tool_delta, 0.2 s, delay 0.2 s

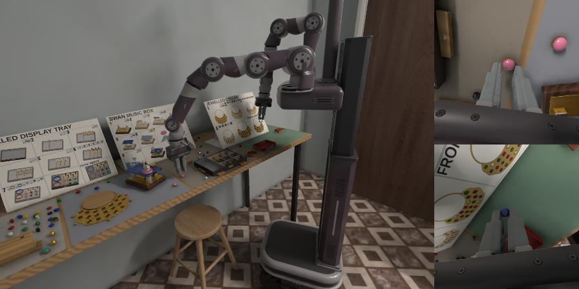R 249 360 1345, -13 99 4, 99 13 -3, 11. L -200 461 899, 1 100 1, -78 1 -63, 18. Base. Camera 497, -3 36 93, 100 7 0

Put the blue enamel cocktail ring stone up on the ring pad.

R476475501505504469489 L500500500
